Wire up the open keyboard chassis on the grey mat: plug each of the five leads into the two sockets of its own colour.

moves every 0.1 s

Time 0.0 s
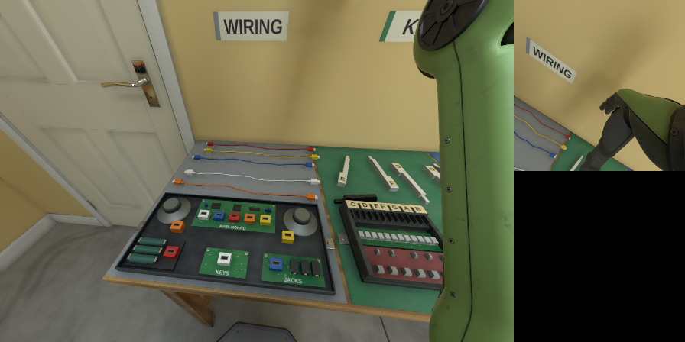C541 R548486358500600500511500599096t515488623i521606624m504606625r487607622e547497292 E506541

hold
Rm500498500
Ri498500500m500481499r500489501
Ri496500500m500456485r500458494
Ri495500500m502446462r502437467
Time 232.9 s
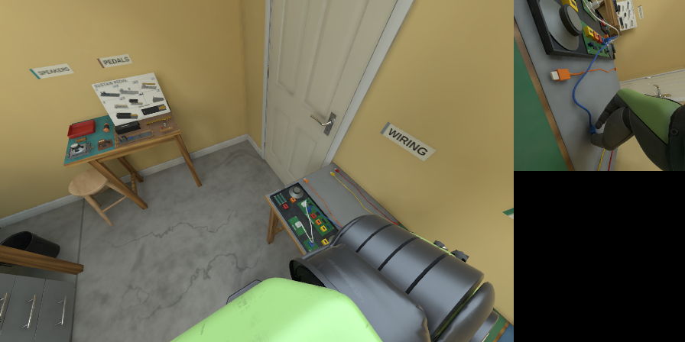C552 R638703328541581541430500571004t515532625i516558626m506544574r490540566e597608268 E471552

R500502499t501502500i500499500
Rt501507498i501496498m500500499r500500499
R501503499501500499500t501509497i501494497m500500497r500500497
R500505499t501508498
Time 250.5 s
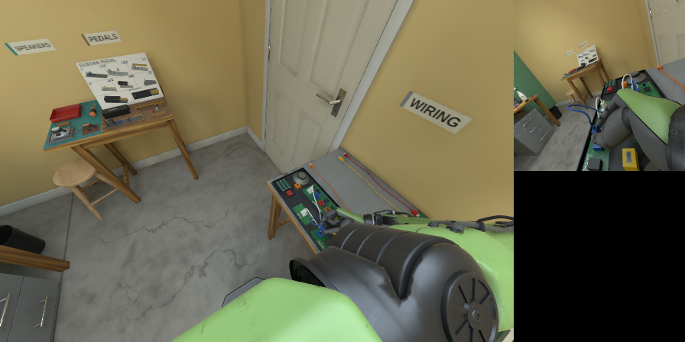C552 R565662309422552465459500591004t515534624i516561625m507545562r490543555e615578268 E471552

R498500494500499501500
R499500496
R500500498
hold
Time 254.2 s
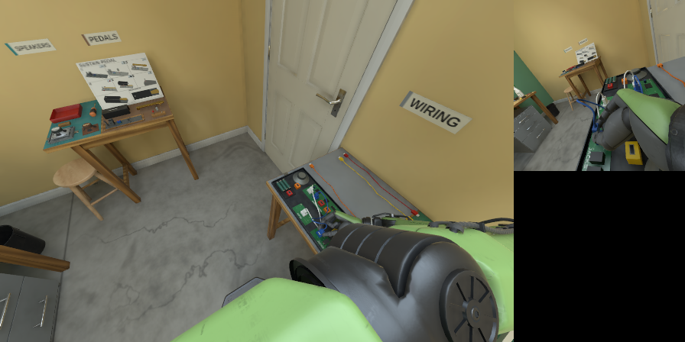C552 R564664308424555466460501592002t514536623i516560625m507546562r490543555e615578267 E471552

R500503499500501499500
hold
R499503499
R499503499501501499500
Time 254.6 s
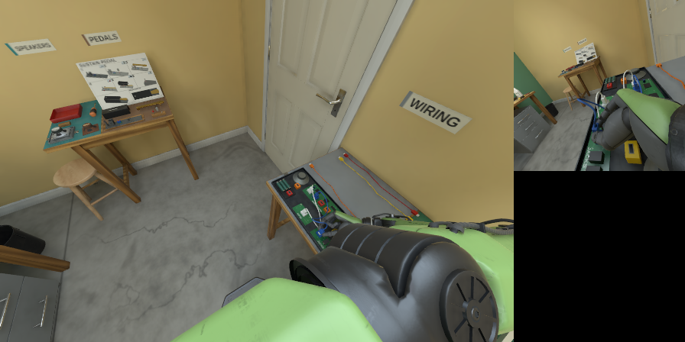C552 R565665308424556467461501592002t515536624i516560625m507546562r490543555e615578267 E471552

R499504498
hold
R500503498
hold
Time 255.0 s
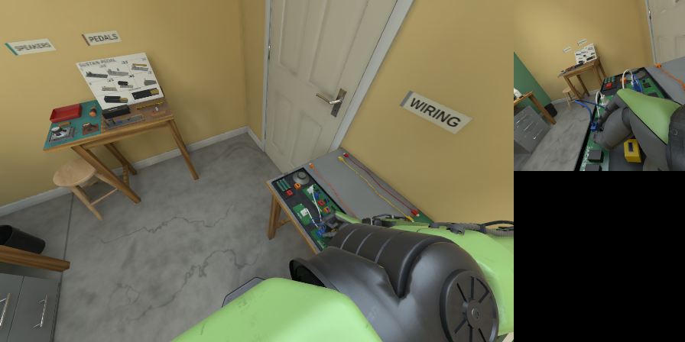C552 R565665307424556467461500592002t516536623i516561625m507546562r490543555e615578266 E471552

hold
hold
R499502499500501498500
hold
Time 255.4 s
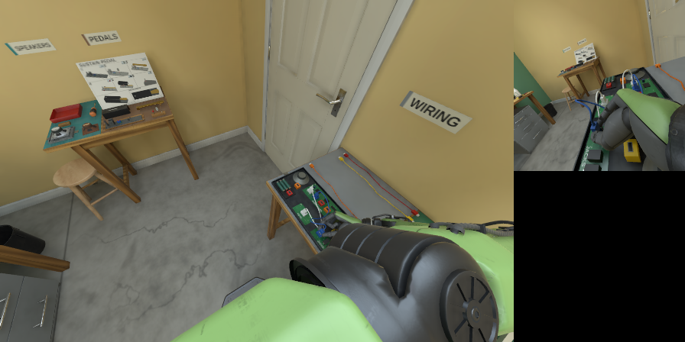C552 R565666308424557468461501592002t517536624i516560625m507546562r490543555e615579266 E471552

R500501499
R500500500499500500500
R500498500499499501500
R499497500499499501500
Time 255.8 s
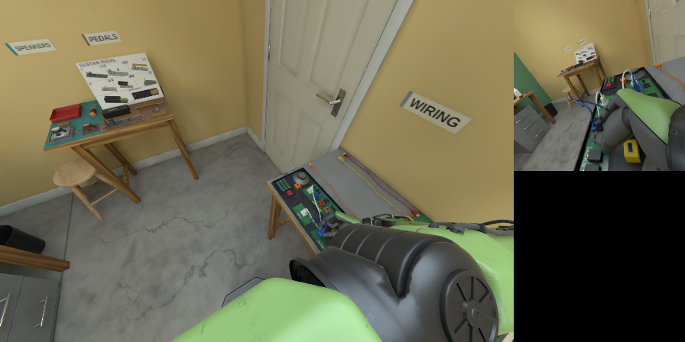C552 R565665307424556467461501592002t515536623i516560625m507546562r490543555e615578266 E471552

R499495500499498502500
R499494500499498502500t502517494i502483494
Rt502515495i502485495
Rt502510497i502489497
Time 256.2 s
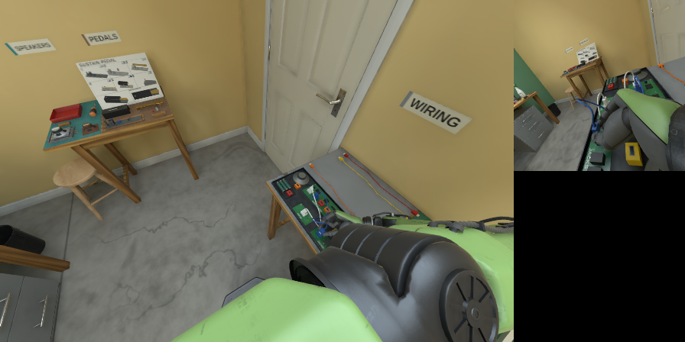C552 R565664307424554465459501591003t514535624i515561625m507546562r490543555e615577267 E471552

hold
hold
R500499500501498499500
R500498501501497498500
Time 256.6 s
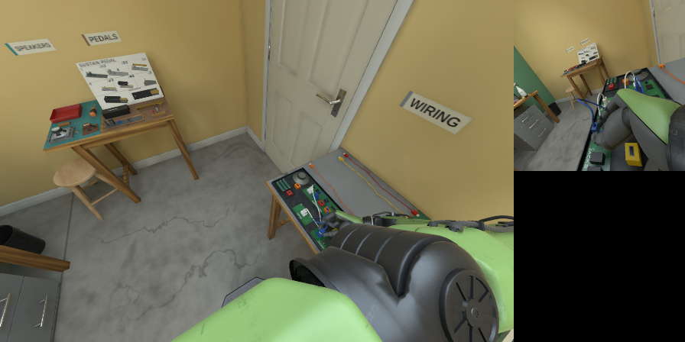C552 R565663307425555464457501590003t515535624i516561625m507546562r490543555e615577268 E471552

R500499501502496498500
R500500500502496498500
R500500500501498498500
R500501500
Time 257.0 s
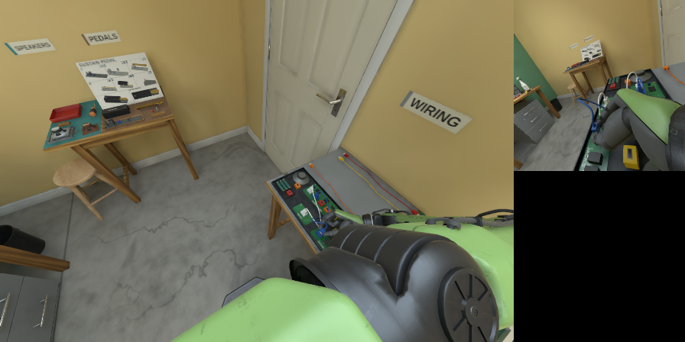C552 R565663308428558462454501589003t515535624i516561625m507546562r490543555e616575270 E471552

hold
hold
hold
R499502500502499499500
R499503500503499498500
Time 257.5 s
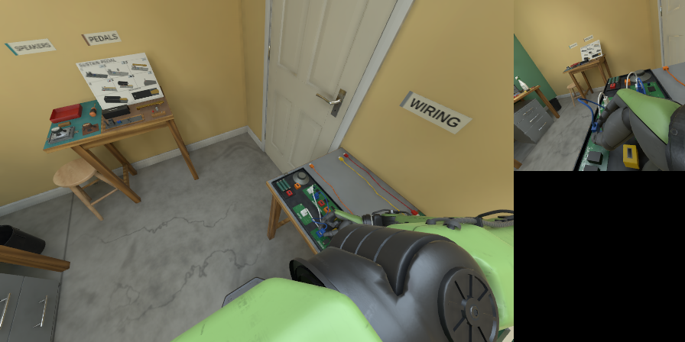C552 R565664307428559463454500589003t515535624i516561625m507546562r490543555e616575270 E471552

R499503499
R499503499501500499500
R500503500500501499500
R500503501500501499500t501512496i502488496
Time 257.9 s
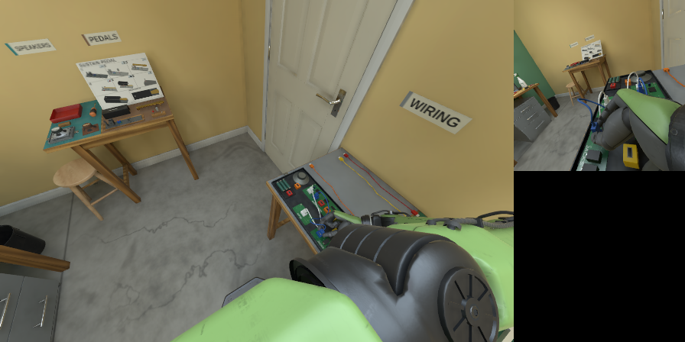C552 R565665307429561464454499589003t516535624i516561625m507546562r490543555e616575270 E471552

Rt501515495i502485495
R501501499t501517494i502483494
R501501498t501520493i503480492
Rt501522492i503478491
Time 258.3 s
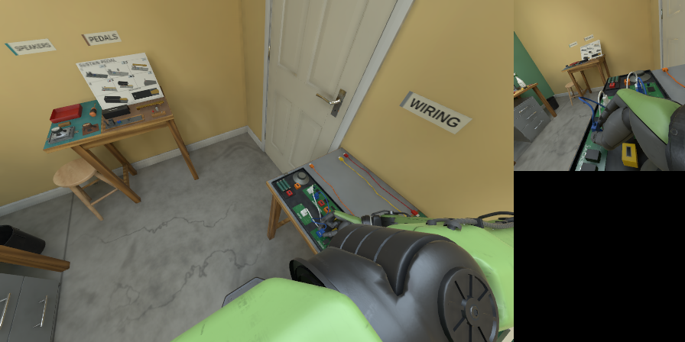C552 R565665307430562465454499589003t516536624i516561625m507546562r490543555e616576269 E471552

R500502498t501524490i504476489
R499502499i505476490
hold
R500501500500500499500
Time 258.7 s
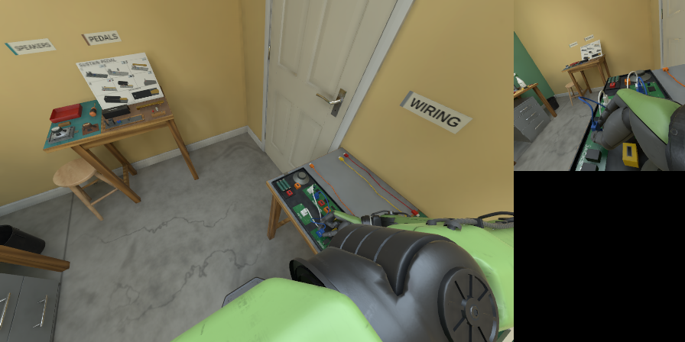C552 R565665308429561465454499589002t517536624i515561625m507546562r490543555e616576270 E471552

hold
R501501499
hold
hold
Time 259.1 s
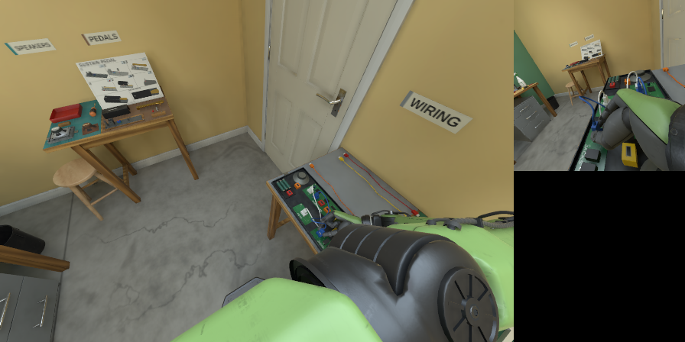C552 R565665308430562464454499589002t517536624i515561625m507546562r490543555e616575270 E471552

R500501498
R499502497
R499502497
R500502497500501499500
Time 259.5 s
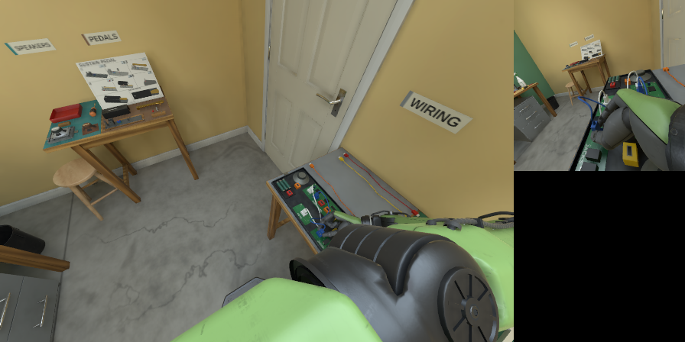C552 R565665307430562465454499589002t517537624i516561625m507546562r490543555e616575269 E471552

R501503497
R502503497
R502503497500501499500
R502504498
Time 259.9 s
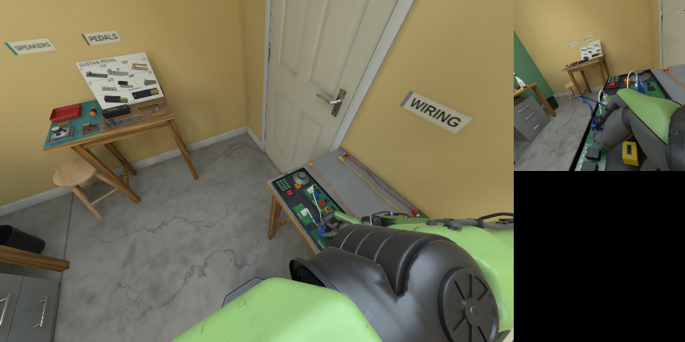C552 R565666307430562465455499589001t518538623i516562625m507546562r490543555e616576269 E471552

R501504498500501498500
R500504498500501498500
R500504497
R500504497
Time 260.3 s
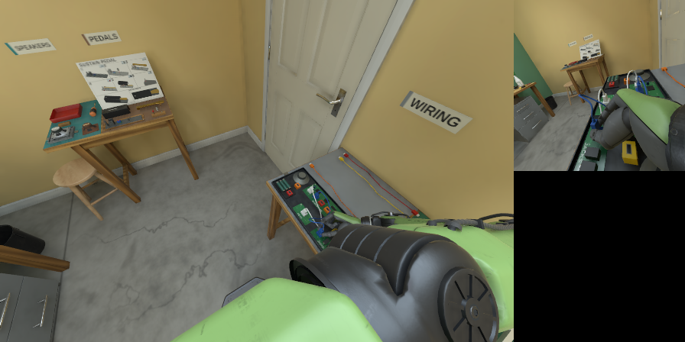C552 R565666307430563466455499589000t520539623i516563626m507546562r490543555e616576269 E471552

R501504497500501499500
R501503498
hold
R501503498500501498500
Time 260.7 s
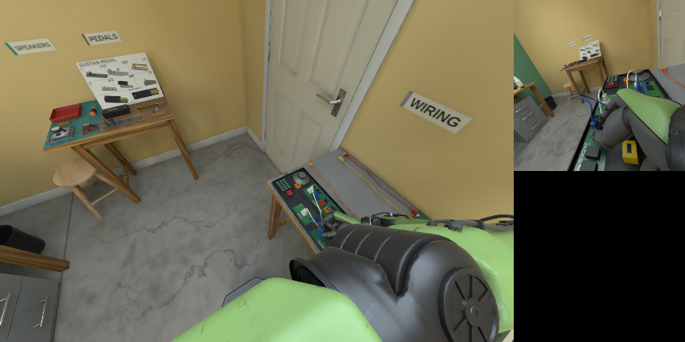C552 R565666307430563466456499590000t520539623i516563626m507546562r490543555e616576268 E471552

hold
hold
R501503499
R500502499
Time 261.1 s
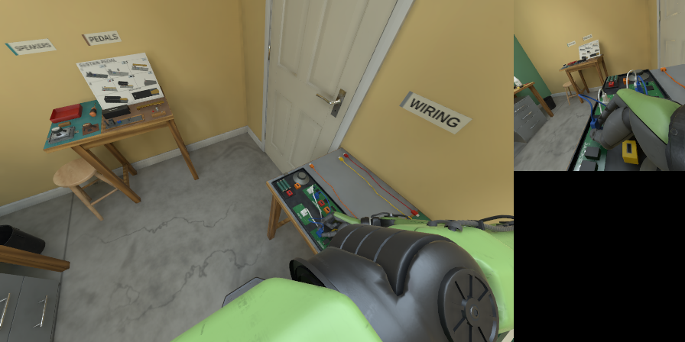C552 R565667307430563467456499590000t520539623i516563626m507546562r490543555e616576268 E471552

R500502499500500500500
R500501500t498520492
Rt497514495i503480493m500499503r500499503
Rt496501499i501493497m500499504r500499505
